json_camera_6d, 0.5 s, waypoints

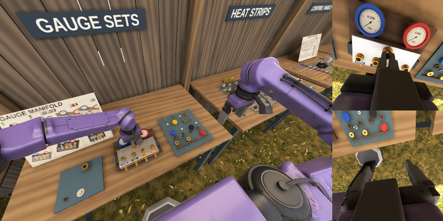R 281 30 487, 0 69 72, 92 -29 28, 94. L -171 176 609, 0 70 72, 86 -37 36, 10. Base. Camera 644, 0 -70 -72
{"right": {"position": [0.281, 0.030, 0.487], "rotation": [-0.398, -0.660, 0.637, 0.917, -0.286, 0.277], "gripper": 0.094}, "left": {"position": [-0.171, 0.176, 0.609], "rotation": [-0.516, -0.616, 0.595, 0.857, -0.370, 0.360], "gripper": 0.010}, "base": [0.000, 0.000, 0.000]}

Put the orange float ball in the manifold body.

{"right": {"position": [0.282, 0.030, 0.487], "rotation": [-0.398, -0.660, 0.637, 0.917, -0.286, 0.277], "gripper": 0.094}, "left": {"position": [-0.172, 0.180, 0.615], "rotation": [-0.516, -0.617, 0.594, 0.856, -0.371, 0.359], "gripper": 0.008}, "base": [0.000, 0.000, 0.000]}
